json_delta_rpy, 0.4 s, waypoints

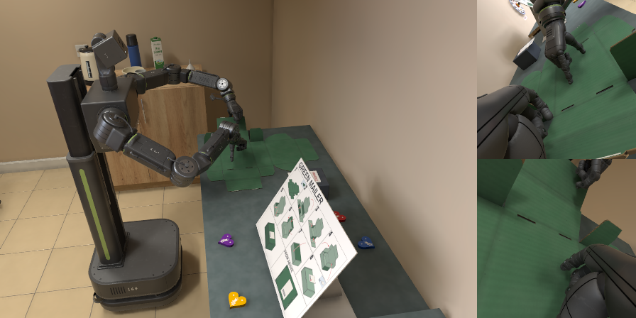R 548 -1 770, 0 -1 -100, 49 87 -1, 64, tips 13 -12 102, 12 91 103, 5 37 63, -9 34 55, -18 33 51. L 562 204 823, 4 -12 -99, -34 93 -12, 32, tips 12 -8 91, 13 -69 92, 5 -37 63, -8 -33 56, -18 -33 50. Base. Camera 406 -1462 1662, 9 84 -53, 99 -12 -3

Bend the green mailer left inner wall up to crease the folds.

{"right": {"position": {"x": -0.1, "y": 0.2, "z": -11.8}, "rotation": {"roll": 0.4, "pitch": 0.0, "yaw": -0.1}, "grip": 0.61, "thumb": {"thumb_x": 1.9, "thumb_y": 5.0, "thumb_z": 1.1}, "index": {"index_x": 1.0, "index_y": 0.1, "index_z": -0.3}, "middle": {"middle_x": 0.1, "middle_y": -0.1, "middle_z": -0.2}, "ring": {"ring_x": -0.1, "ring_y": -0.2, "ring_z": 0.6}, "little": {"little_x": 0.3, "little_y": 0.1, "little_z": -0.1}}, "left": {"position": {"x": 1.9, "y": -70.6, "z": 57.4}, "rotation": {"roll": 1.0, "pitch": 0.2, "yaw": -0.1}, "grip": 0.37, "thumb": {"thumb_x": 1.1, "thumb_y": -2.0, "thumb_z": -1.0}, "middle": {"middle_x": 0.0, "middle_y": 0.0, "middle_z": 0.7}, "ring": {"ring_x": 0.0, "ring_y": 0.1, "ring_z": -0.1}, "little": {"little_x": 0.2, "little_y": 0.0, "little_z": 0.1}}, "base": {"forward": 0.1, "left": -0.1, "turn_left": 0.0}}
